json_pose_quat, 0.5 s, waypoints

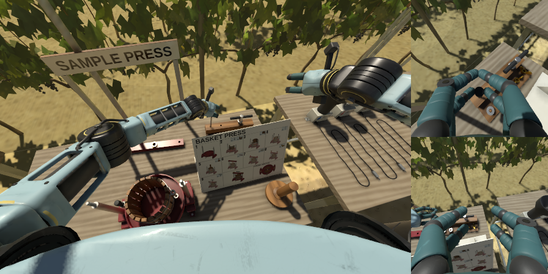R 522 -328 436, 77 0 -64, 0 -100 0, 40, tips 19 -28 131, 19 28 131, -19 28 131, -19 -28 131. L 643 -67 190, 58 -41 -71, -58 -81 0, 0, tips 19 4 131, 19 -8 131, -19 -15 131, -19 15 130. Base. Camera 122 -6 780, 52 -2 -86, -5 -100 0
{"right": {"position": [0.522, -0.328, 0.436], "rotation": [0.000, -0.906, 0.000, -0.422], "gripper": 0.040, "thumb": [0.019, -0.028, 0.131], "index": [0.019, 0.028, 0.131], "middle": [-0.019, 0.028, 0.131], "ring": [-0.019, -0.028, 0.131]}, "left": {"position": [0.643, -0.067, 0.190], "rotation": [0.116, 0.880, -0.282, 0.364], "gripper": 0.000, "thumb": [0.019, 0.004, 0.131], "index": [0.019, -0.008, 0.131], "middle": [-0.019, -0.015, 0.131], "ring": [-0.019, 0.015, 0.130]}, "base": [0.000, 0.000, 0.000]}

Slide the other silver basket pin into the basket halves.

{"right": {"position": [0.521, -0.328, 0.436]}, "left": {"position": [0.643, -0.069, 0.289], "thumb": [0.019, 0.001, 0.130], "index": [0.019, -0.003, 0.128], "middle": [-0.019, -0.011, 0.129], "ring": [-0.019, 0.011, 0.129]}}
